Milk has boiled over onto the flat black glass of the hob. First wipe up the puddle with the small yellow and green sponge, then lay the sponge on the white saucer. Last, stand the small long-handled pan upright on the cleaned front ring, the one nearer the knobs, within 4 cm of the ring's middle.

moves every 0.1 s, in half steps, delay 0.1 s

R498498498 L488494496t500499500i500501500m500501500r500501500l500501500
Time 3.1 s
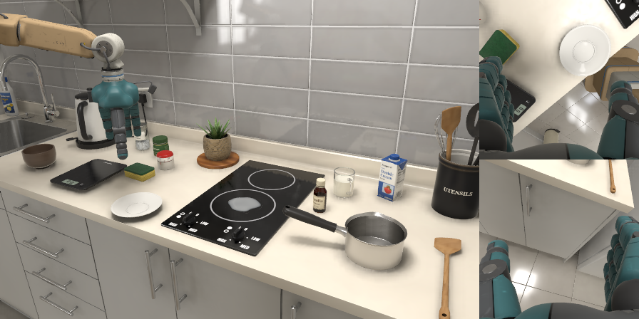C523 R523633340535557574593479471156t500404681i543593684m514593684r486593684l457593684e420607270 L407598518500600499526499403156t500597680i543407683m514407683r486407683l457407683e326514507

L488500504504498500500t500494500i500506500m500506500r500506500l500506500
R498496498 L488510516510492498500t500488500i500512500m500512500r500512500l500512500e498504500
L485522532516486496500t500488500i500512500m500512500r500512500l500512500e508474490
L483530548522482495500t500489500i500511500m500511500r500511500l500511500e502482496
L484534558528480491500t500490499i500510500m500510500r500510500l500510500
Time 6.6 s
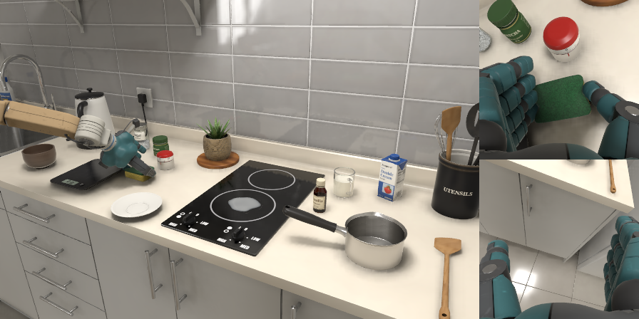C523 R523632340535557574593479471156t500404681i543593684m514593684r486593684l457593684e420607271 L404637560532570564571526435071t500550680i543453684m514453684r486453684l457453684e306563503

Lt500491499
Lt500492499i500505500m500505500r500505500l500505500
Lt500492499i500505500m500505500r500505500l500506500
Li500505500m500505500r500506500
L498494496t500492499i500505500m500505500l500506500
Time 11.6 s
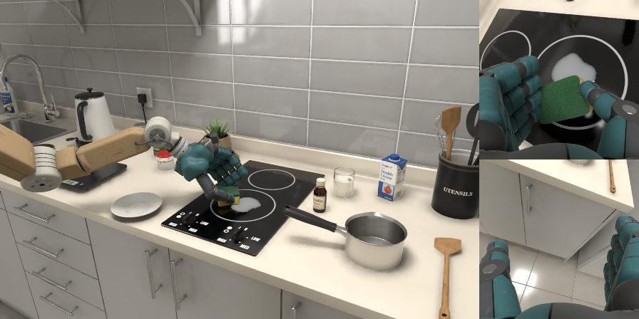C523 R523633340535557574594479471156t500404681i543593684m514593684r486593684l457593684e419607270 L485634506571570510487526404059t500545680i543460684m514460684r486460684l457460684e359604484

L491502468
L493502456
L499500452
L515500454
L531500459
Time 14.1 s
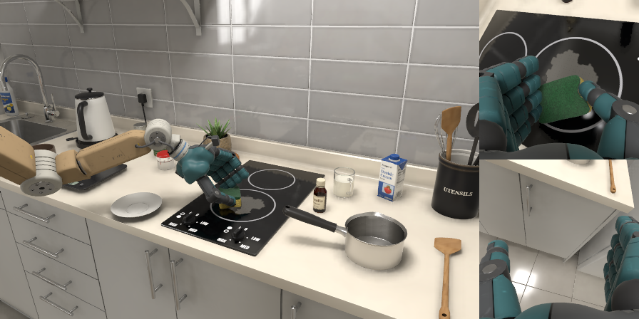C523 R523632340535557574594479471156t500404681i543593684m514593684r486593684l457593684e419607270 L486635502571570510488527404059t500545681i543460684m514460684r486460684l457460684e360607480

L535498465
L544496483
L534494501
L518486514
L490466512
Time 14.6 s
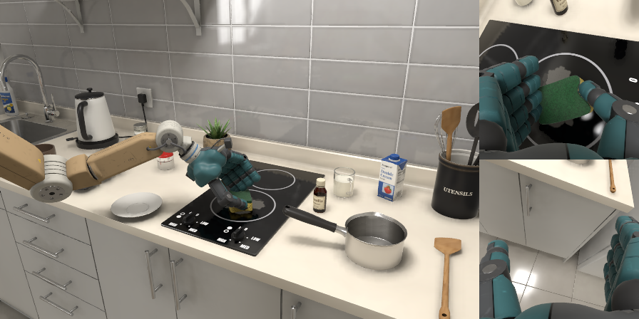C523 R523633340535557574594479471156t500404681i543593684m514593684r486593684l457593684e419607270 L495634499570570510487526404059t500545681i543460684m514460684r486460684l457460684e369607477

L470448503
L464450497
L468466497
L482480498
hold
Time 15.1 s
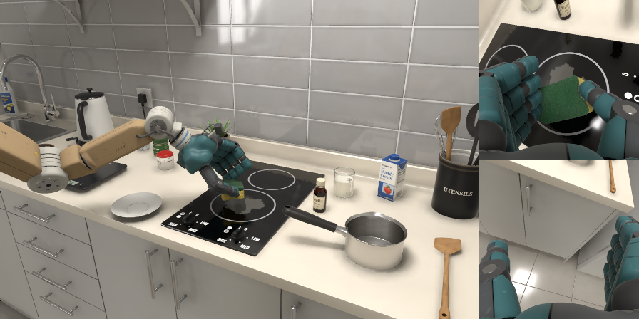C523 R522632340535557574593479471156t500404681i543593684m514593684r486593684l457593684e419607270 L488624499571570510488526404059t500545681i543460684m514460684r486460684l457460684e364604482

hold
hold
hold
hold
L496498500
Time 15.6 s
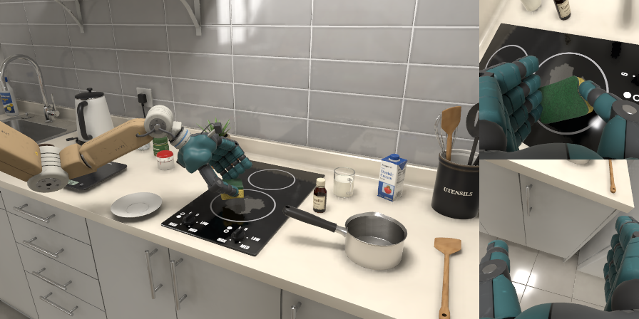C523 R523633340535557574594479471156t500404681i543593684m514593684r486593684l457593684e419607270 L488624499571570510487526404059t500545681i543460684m514460684r486460684l457460684e363604483

L496498502
L498498502
hold
hold
hold
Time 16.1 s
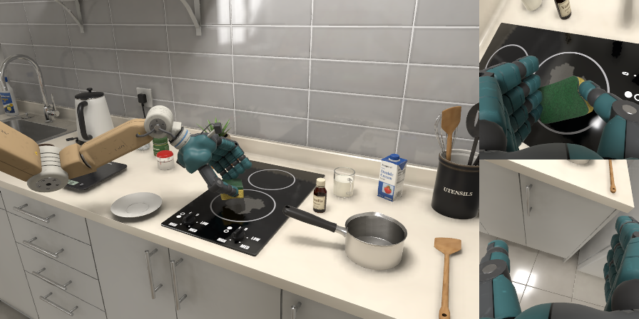C523 R523633340535557574594479471156t500404681i543593684m514593684r486593684l457593684e419607270 L488625500571570510487526404059t500545681i543460684m514460684r486460684l457460684e363604483

L478490499500496502500
L456484499500492502500
L428482498498488502500
L406486499496484506500
L396490499496482506500
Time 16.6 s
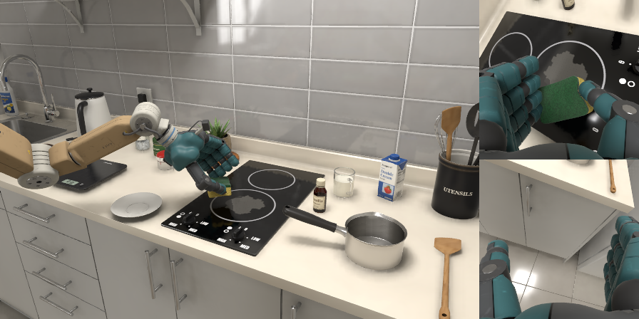C523 R523632340535557574594479472156t500404681i543593684m514593684r486593684l457593684e419607270 L473622500568572515496524403059t500545681i543460684m514460684r486460684l457460684e351602488

L392492499496480506500
L392496497496480508500
L392498497496480508500
L392500499496480508500
L390504501496480508500
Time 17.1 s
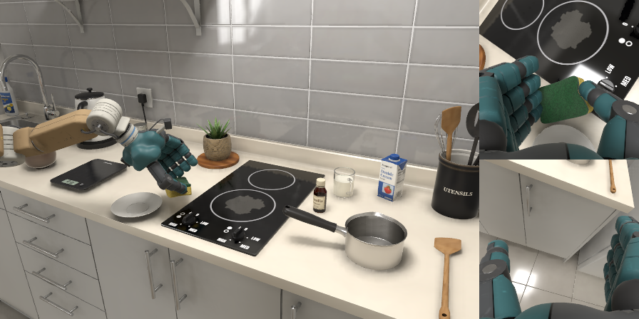C523 R523632340535557574594479472156t500404681i543593684m514593684r486593684l457593684e420607270 L444621499559576525513522403059t500545681i543460684m514460684r486460684l457460684e325587498

L390508501498480506500
L396514499498482506500
L410524496496484508500
L430532498496488506500
L460532499
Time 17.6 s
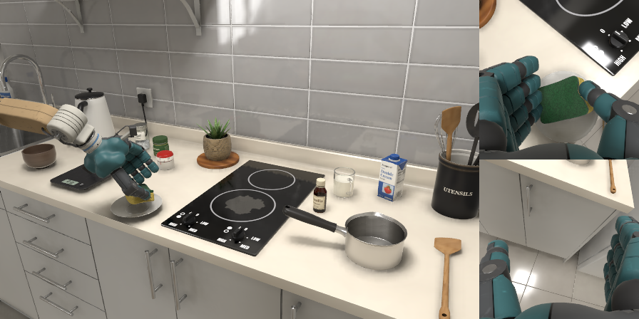C523 R523632340535557574594479471156t500404681i543593684m514593684r486593684l457593684e420607271 L418627499551580532528520406059t500545681i543460684m514460684r486460684l457460684e307563503

L484526500500498502500
L496512500
L498500500
hold
hold
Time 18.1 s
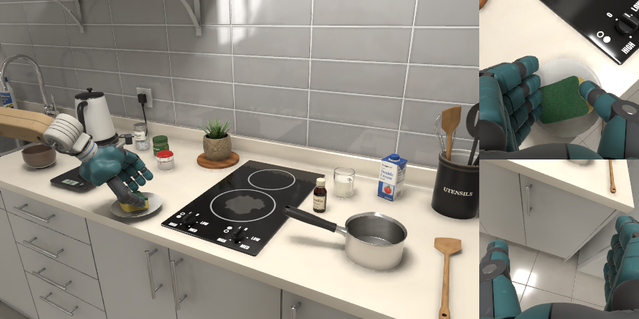C523 R523632341535557574594479471156t500404681i543593684m514593684r486593684l457593684e420607271 L417631500550580533528521406059t500545681i543460684m514460684r486460684l457460684e305569500

hold
hold
hold
hold
hold
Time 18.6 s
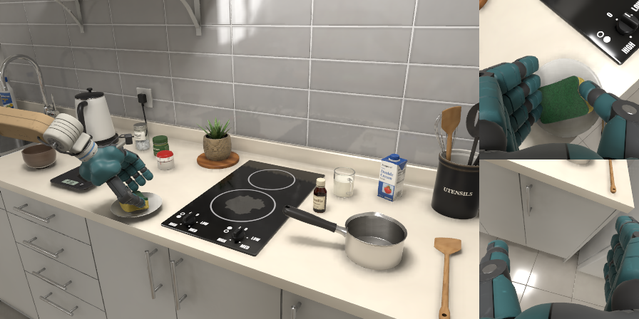C523 R523632341535557574594479471156t500404681i543593684m514593684r486593684l457593684e420607271 L417631500549581533528521406059t500545681i543460684m514460684r486460684l457460684e305569500

Lt500499500i500499500m500499500r500499500l500499500
Lt500507500i500491500m500491500r500491500l500491500
Lt500516500i500482500m500482500r500482500l500482500
L498496498t500518500i500481500m500481500r500481500l500481500
Lt500516500l500484500
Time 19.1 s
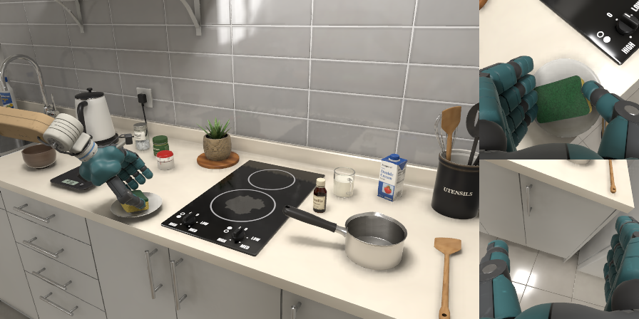C523 R523632340535557574594479471156t500404681i543593684m514593684r486593684l457593684e420607271 L417631500549581533528521406084t500555681i543446684m514446684r486446684l457446684e305569500

Ll500492500
Lt500505500l500497500
Lt500501500l500499500
L498488498
L498474498
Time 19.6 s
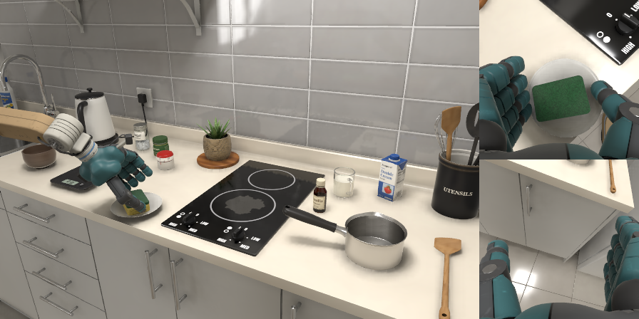C523 R523632340535557574593479471156t500404681i543593684m514593684r486593684l457593684e420607271 L417631499549581533528521406099t500564681i543439684m514439684r486439684l457439684e305569500

L498460498
L496450500
L496448500
L496458498
L496468500
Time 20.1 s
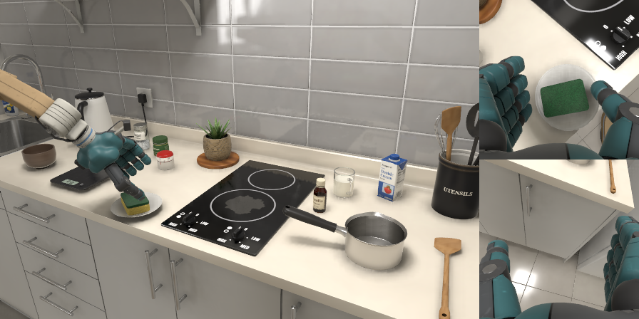C523 R523633341535557574593479471156t500404681i543593684m514593684r486593684l457593684e420607271 L417620500549581533528521406099t500564681i543439684m514439684r486439684l457439684e314534508

L496476498e556386495
Le528450495
hold
hold
L492494500500500500500
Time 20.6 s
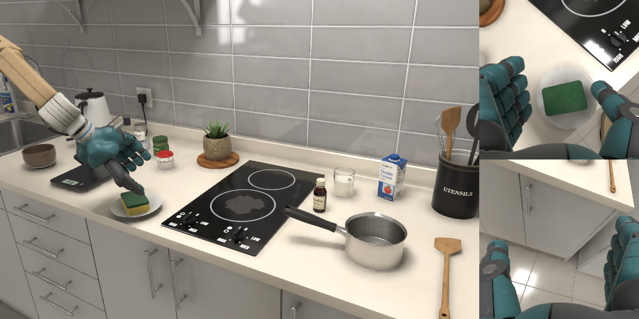C523 R523632340535557574593479471156t500404681i543593684m514593684r486593684l457593684e420607270 L417618499550581533528521406099t500564681i543439684m514439684r486439684l457439684e322519507

hold
hold
hold
L506486498500500498500i500502500m500502500r500502500l500502500e468572507
L520482491500502498500t500494500i500507500m500507500r500507500l500507500e450632509
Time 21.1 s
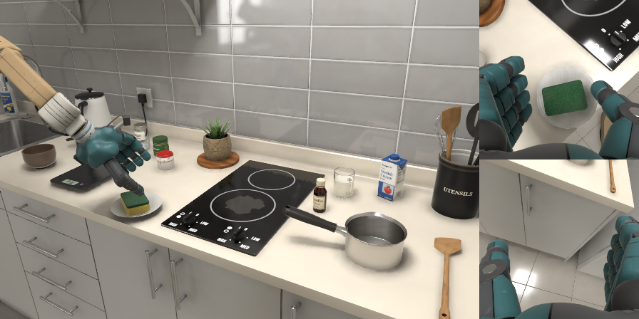C523 R523633340535557574594479471156t500404681i543593684m514593684r486593684l457593684e420607271 L418617499550580533529520406099t500564681i543439684m514439684r486439684l457439684e319525508

L528486487498506496500t500490500i500512500m500512500r500512500l500512500e468656503
L540488483498508496500t500490500i500512500m500512500r500512500l500512500e488674492
L547488479498508494500t500489500i500512500m500512500r500512500l500512500
L557488474498508494500t500489500i500505500m500505500r500505500l500505500
L571486468498510492500t500496500i500505500m500505500r500505500l500505500
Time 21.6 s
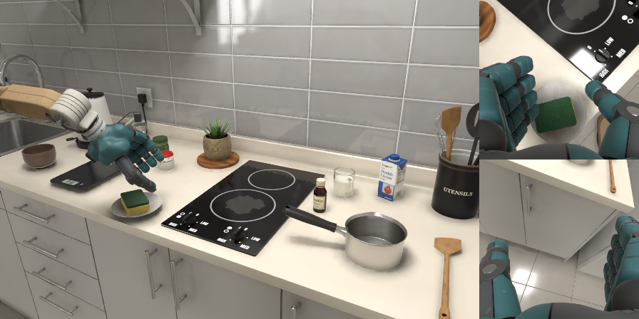C523 R523632341536557574593479471156t500404681i543593684m514593684r486593684l457593684e420607271 L431615494555579527523517404073t500553681i543454684m514454684r486454684l457454684e318567506

L585486464496512490500t500498500i500502500m500502500r500502500l500502500
L589488462496512490500t500498500i500502500m500502500r500502500l500502500
L593488460496512490500t500498500
L595488459496512490500t500494499i500502500m500502500r500502500l500502500
L593490462496512490500t500500499i500501500m500501500r500501500l500501500
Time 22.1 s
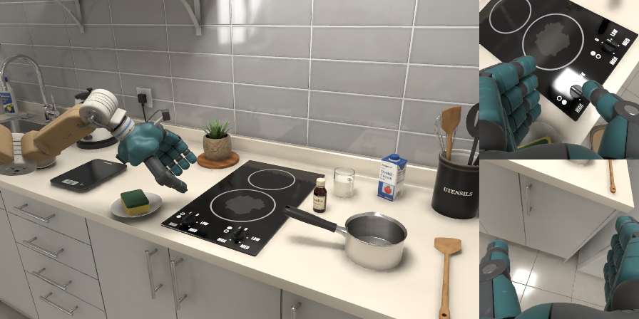C523 R523633340536557574593479471156t500404681i543593684m514593684r486593684l457593684e420607270 L457612484563576516512511401067t500549681i543456684m514456684r486456684l457456684e345601489

L591490462496512490500t500496499i500502499m500502499r500502499l500502499
L591490464496512490500t500499500i500500499m500500499r500500499l500500499
L591492464496512490500
L593492464496512488500t500499500i500499500m500499500r500499500l500499500
L593494466496512488500
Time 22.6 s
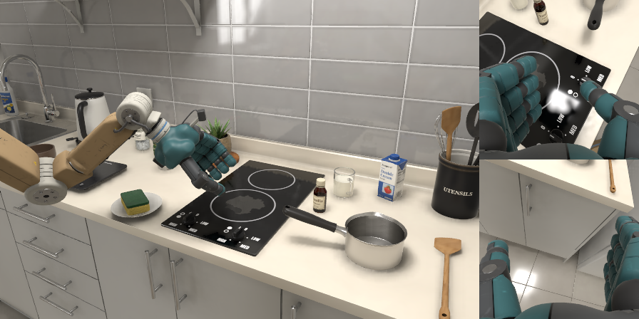C523 R523633340536557574593479471156t500404681i543593684m514593684r486593684l457593684e419607270 L484611472571571504500506400064t500547680i543457683m514457683r486457683l457457683e369610473

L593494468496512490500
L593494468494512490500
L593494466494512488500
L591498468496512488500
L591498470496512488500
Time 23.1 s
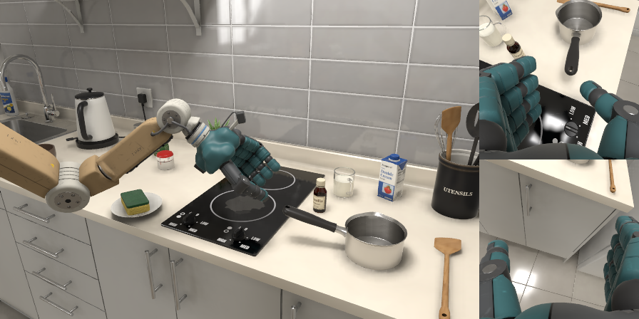C523 R523633340536557574593479471156t500404681i543593684m514593684r486593684l457593684e419607270 L511611461576565491487502401064t500547680i543457683m514457683r486457683l457457683e389607462

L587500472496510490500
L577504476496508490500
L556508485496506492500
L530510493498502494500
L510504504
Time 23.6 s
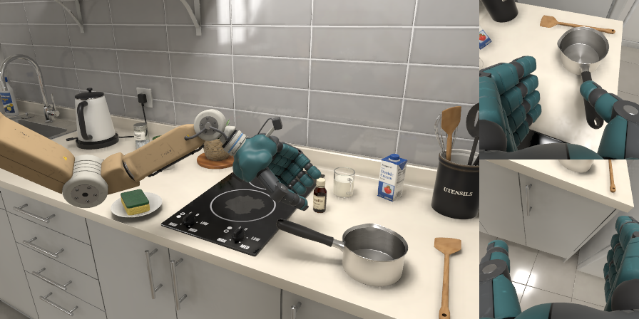C523 R523633340535557574594479471156t500404681i543593684m514593684r486593684l457593684e419607270 L530612453578560482478500402064t500547680i543457683m514457683r486457683l457457683e400600456

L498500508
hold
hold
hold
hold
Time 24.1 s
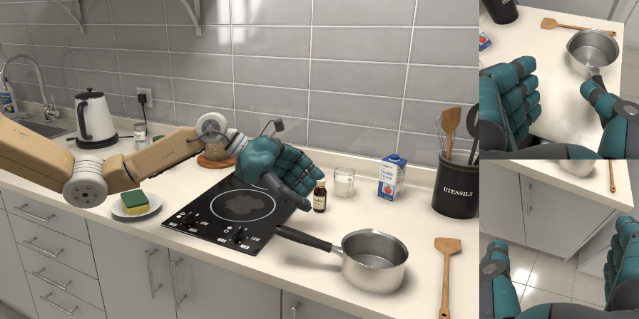C523 R523633340535557574594479471156t500404681i543593684m514593684r486593684l457593684e419607270 L531613454579559483479500402064t500547680i543457683m514457683r486457683l457457683e401600456

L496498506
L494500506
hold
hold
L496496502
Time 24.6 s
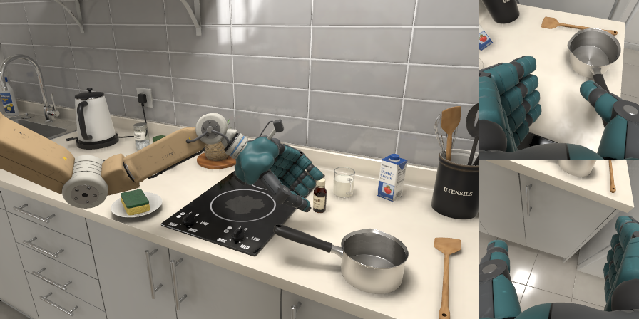C523 R523633340535557574594479471156t500404681i543593684m514593684r486593684l457593684e419607270 L531614454579559483479500402064t500547680i543457683m514457683r486457683l457457683e400601456

hold
L496496496t500496500i500503500m500503500r500503500l500503500
L495494478t500495500i500505500m500505500r500505500l500505500
L495492456t500495500
L494494434498502500500t500498500i500501500m500501500r500501500l500501500
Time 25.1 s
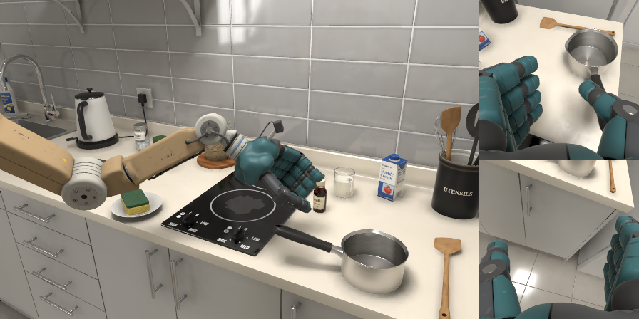C523 R523633340535557574594479471156t500404681i543593684m514593684r486593684l457593684e419607270 L531613451579559483479500402059t500544680i543460683m514460683r486460683l457460683e400601455

L494504424
L496524426500502500500t500498500i500501500m500501500r500501500l500501500
L496542438500502500500t500494499i500502500m500502500r500502500l500502500
L495556462t500491499i500504500m500504500r500504500l500504500
L496558484t500499500i500500501m500500501r500500501l500500501
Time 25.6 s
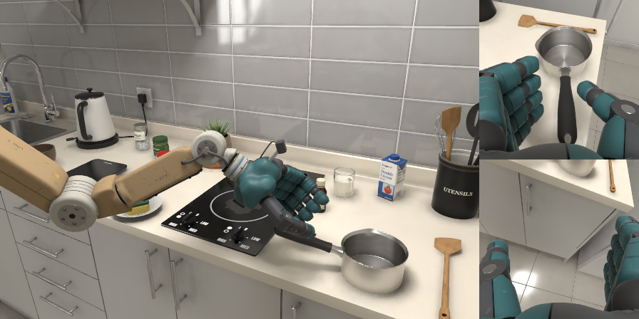C523 R523633340535557574594479471156t500404681i543593684m514593684r486593684l457593684e419607270 L530622432579559482477500403052t500540680i543462683m514462683r486462683l457462683e399608439

L496546496i500500501m500500501r500500501l500500501
L496528500i500499500m500499500r500499500l500499500
L496510500
hold
hold
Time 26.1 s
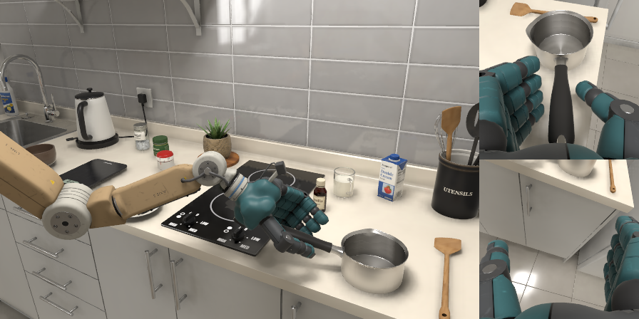C523 R523633340535557574594479471156t500404681i543593684m514593684r486593684l457593684e419607270 L530629431579559481477500403053t500540680i543462684m514462684r486462684l457462684e397609437

hold
hold
hold
hold
L498494500
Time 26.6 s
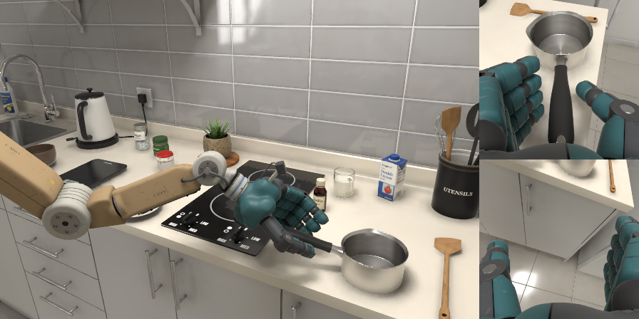C523 R523633340535557574594479471156t500404681i543593684m514593684r486593684l457593684e419607270 L530629431579559481477500403053t500541680i543462683m514462683r486462683l457462683e397609437

hold
hold
Lt500499500i500501500m500501500r500501500l500501500
Lt500494500i500507500m500507500r500507500l500507500
Lt500488500i500512500m500512500r500512500l500512500
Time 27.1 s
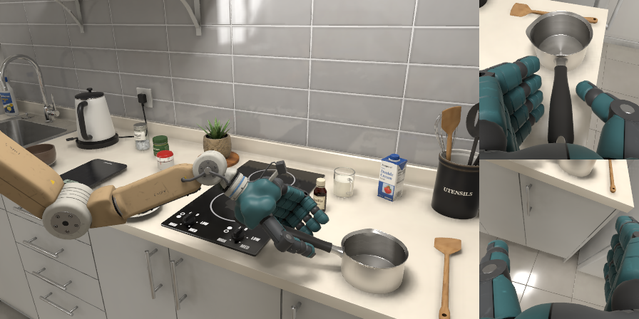C523 R523633340535557574594479471156t500404681i543593684m514593684r486593684l457593684e419607270 L530629431579559481477500403051t500540680i543463683m514463683r486463683l457463683e397609437

Lt500488500i500512500m500512500r500512500l500512500
Lt500488500i500512500m500512500r500512500l500512500
Lt500488500i500511500m500511500r500511500l500511500
Lt500498500i500501500m500501500r500501500l500501500
Lt500497498i500499499m500499499r500499499l500499499
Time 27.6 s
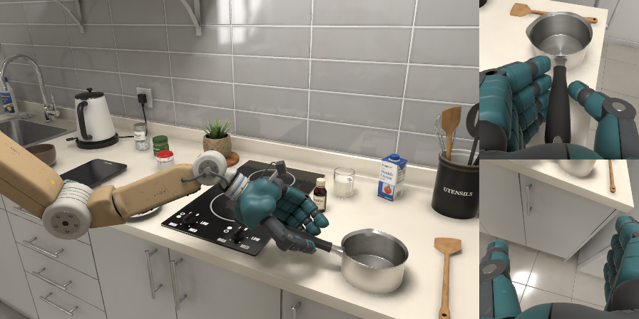C523 R523633340535557574594479471156t500404681i543593684m514593684r486593684l457593684e419607270 L530629431579559481477500403021t500526680i543479684m514479684r486479684l457479684e397609437

L496496502t500496497i500499499m500499499r500499499l500499499
L486496506t500493498i500504499m500504499r500504499l500504499
L470498515t500493499
L457498521t500495500
L447496525t500495499
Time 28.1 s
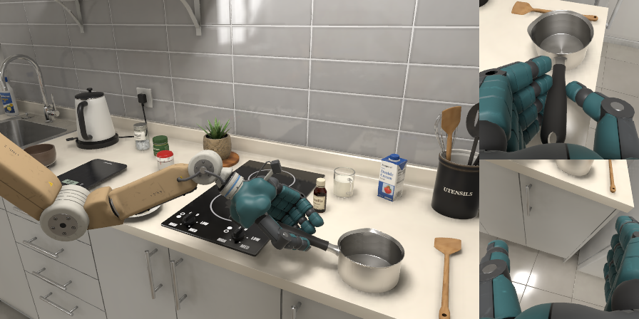C523 R523633340535557575594479471156t500404681i543593684m514593684r486593684l457593684e419607270 L526629433579559482477500403019t500523679i543479683m514479683r486479683l457479683e395611438

L443496528t500493498i500503499m500503499r500503499l500503499
L443498528t500492497i500504499m500504499r500504499l500504499
L443498528t500491497
L445498527500502502500t500491497i500505499m500505499r500505499l500505499
L453498525
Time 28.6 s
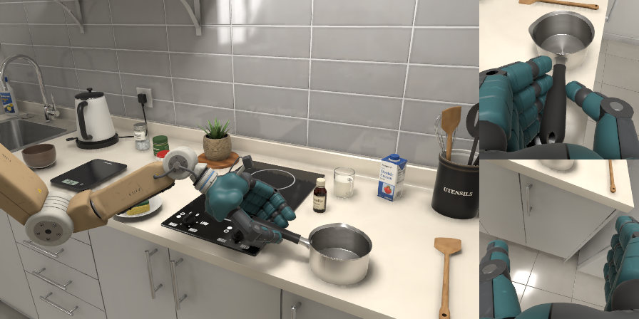C523 R523633340535557574594479471156t500404681i543593684m514593684r486593684l457593684e419607270 L511629440579559482478500403018t500523679i543479683m514479683r486479683l457479683e383617442

L462498519t500490497
L476498511
hold
hold
L498498502
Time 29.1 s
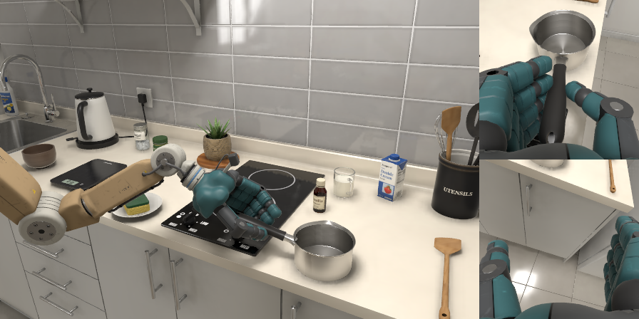C523 R523633340535557574594479471156t500404681i543593684m514593684r486593684l457593684e419607270 L505629444579559481477500403017t500523679i543480683m514480683r486480683l457480683e376619446

Lt500492498l500504499
Lt500496498i500502499m500502499r500502499l500502499
Lt500501500i500499500m500499500r500499500l500499500
hold
Lt500502500i500498500m500498500r500498500l500498500
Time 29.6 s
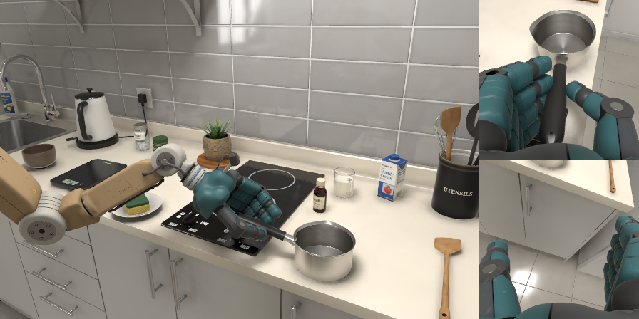C523 R523633340535557574594479471156t500404681i543593684m514593684r486593684l457593684e419607270 L505629444578559481477500403019t500524679i543479683m514479683r486479683l457479683e376619447

Lt500502500i500497500m500497500r500497500l500498500
Lt500504500i500496500m500496500r500496500l500496500
Lt500512501i500490500m500489500r500490500l500490500
Lt500513501i500489500m500486500r500488500l500489500
Li500491500m500490500r500491500l500491500
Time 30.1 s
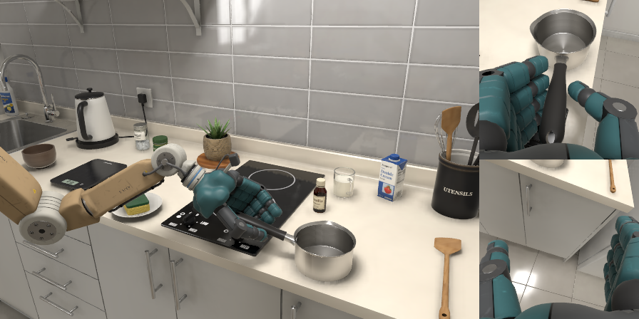C523 R523633340535557574594479471156t500404681i543593684m514593684r486593684l457593684e419607270 L505629444578559481477500403032t500530680i543472684m514472684r486472684l457472684e376619447

Li500495500m500495500r500495500l500495500
hold
hold
L500482502
L506462506
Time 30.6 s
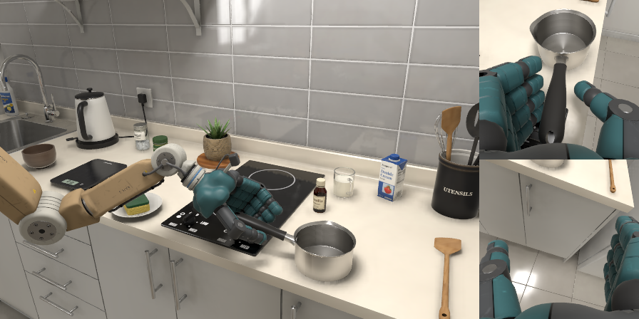C523 R523633340535557574594479471156t500404681i543593684m514593684r486593684l457593684e419607270 L505629444578559481477499403047t500538680i543465684m514465684r486465684l457465684e376619446

L524442509500502500500
L546430513500506502500
L569434518500508502500
L585444520502510504500
L589462522502512504500
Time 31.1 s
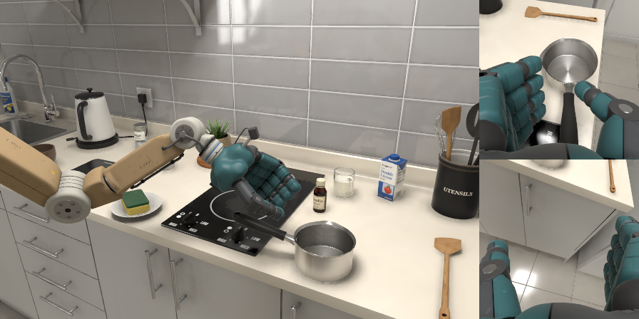C523 R523633340536557574593479471156t500404681i543593684m514593684r486593684l457593684e419607270 L518614447576561477472499404048t500538680i543465684m514465684r486465684l457465684e390609454

L589478520502512502500
L570496516502508502500
L546506509500504502500
L520508505
hold
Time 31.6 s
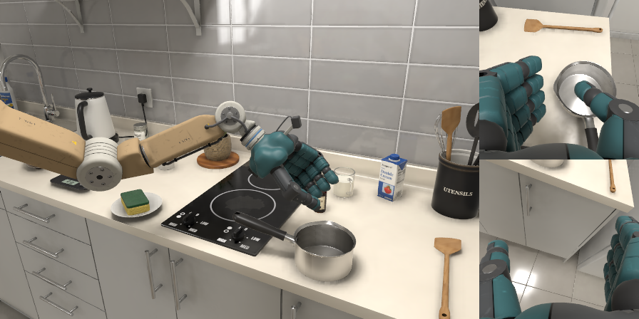C523 R523633340535557574594479471156t500404681i543593684m514593684r486593684l457593684e419607270 L538612450572564471464499407048t500538680i543465684m514465684r486465684l457465684e410589457

hold
hold
hold
hold
hold
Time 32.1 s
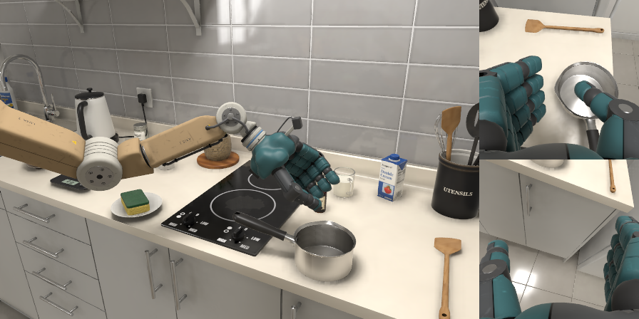C523 R523633340535557574594479471156t500404681i543593684m514593684r486593684l457593684e419607270 L538612450572563472464499407048t500538680i543465684m514465684r486465684l457465684e410589457

L496498500
L496498500
L496498500
hold
hold
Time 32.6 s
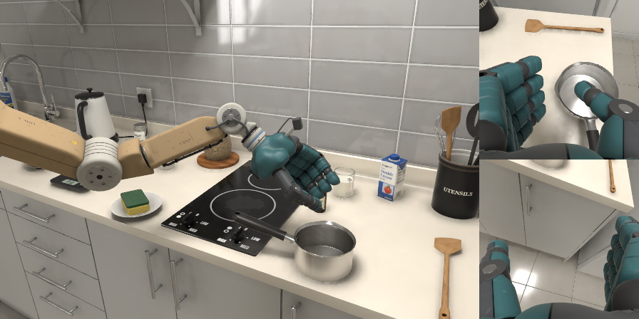C523 R523633340535557574594479471156t500404681i543593684m514593684r486593684l457593684e419607270 L538613450572563472464499407048t500538680i543465684m514465684r486465684l457465684e410589456

L500516500t500496500i500504500m500504500r500504500l500504500
L504536500500502498500t500498500i500501500m500501500r500501500l500501500
L508548498t500494498i500503499m500503499r500503499l500503499
L514552498502500498500t500497500i500503500m500503500r500503500l500503500
L514550496t500496500i500502500m500502500r500502500l500502500
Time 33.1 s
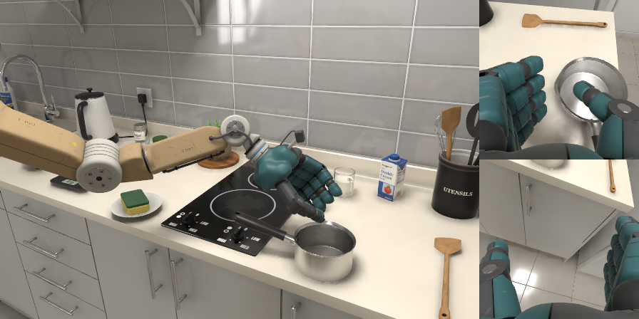C523 R523633340535557574593479471156t500404681i543593684m514593684r486593684l457593684e419607270 L541624449572563471463500407041t500535680i543468683m514468683r486468683l457468683e411589454

L512544494t500500501
L510534496t500498500i500501500m500501500r500501500l500501500
L504524498t500493498i500503499m500503499r500503499l500503499
L498510500t500500501i500501500m500501500r500501500l500501500
Lt500501500
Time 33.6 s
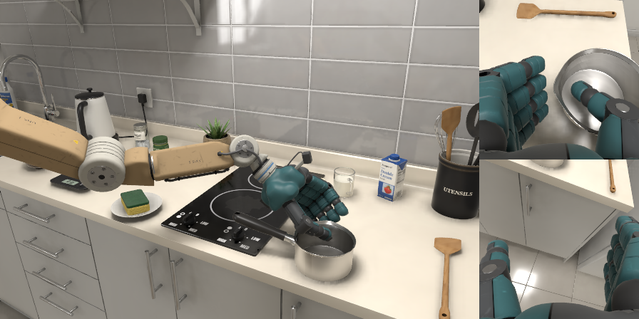C523 R523633340535557574594479471156t500404681i543593684m514593684r486593684l457593684e419607270 L544633448572563472463500407036t500531680i543470683m514470683r486470683l457470683e414587451

hold
hold
hold
hold
L494494498
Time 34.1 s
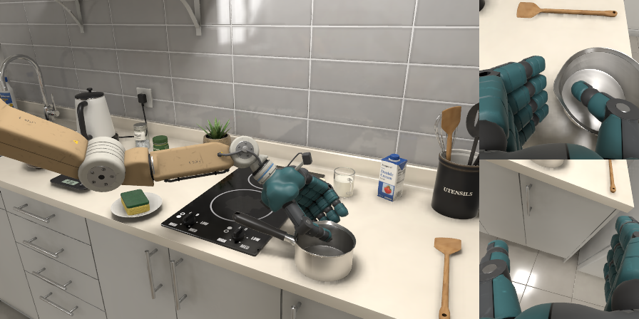C523 R523633340535557574594479471156t500404681i543593684m514593684r486593684l457593684e419607270 L544633448573563472463501407038t500533680i543470683m514470683r486470683l457470683e414587451

L494492498
hold
hold
hold
Lt500496500i500505500m500505500r500505500l500505500
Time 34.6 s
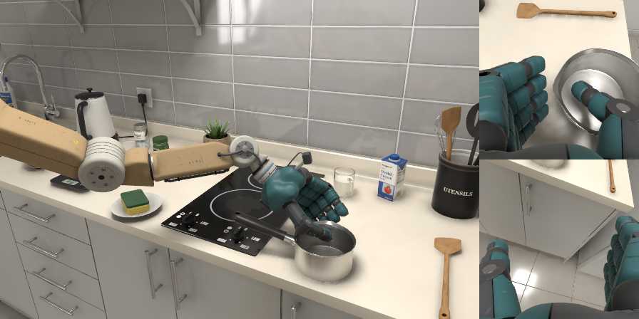C523 R523633340535557574594479471156t500404681i543593684m514593684r486593684l457593684e419607270 L544633448573563472463501407038t500533680i543470683m514470683r486470683l457470683e414587451

hold
hold
Lt500496500i500505500m500505500r500505500l500505500
Lt500496500i500504500m500504500r500504500l500504500
Lt500496500i500504500m500504500r500504500l500504500
